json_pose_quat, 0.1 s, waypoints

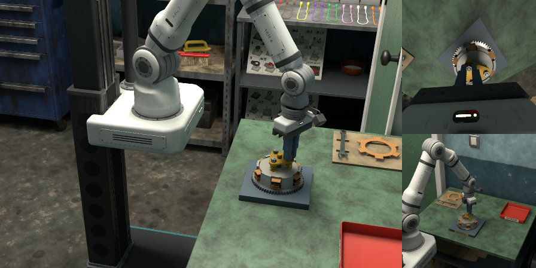R 492 -163 111, 0 0 -100, -56 -83 0, 12. Base. Camera 555 -1464 890, -20 85 -49, 97 24 1
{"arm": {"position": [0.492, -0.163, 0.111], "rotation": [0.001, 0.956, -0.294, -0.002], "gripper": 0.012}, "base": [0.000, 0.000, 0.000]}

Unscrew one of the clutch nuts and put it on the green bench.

{"arm": {"position": [0.493, -0.163, 0.112], "gripper": 0.014}, "base": [-0.001, 0.000, 0.000]}
